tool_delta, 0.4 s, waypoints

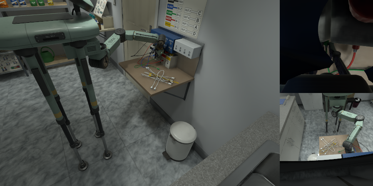R 191 633 1361, -3 88 47, 47 42 -77, 13. Base. Camera 1495, 2 63 78, 100 -2 0

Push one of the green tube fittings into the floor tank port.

R500500499500500500511 B500500500
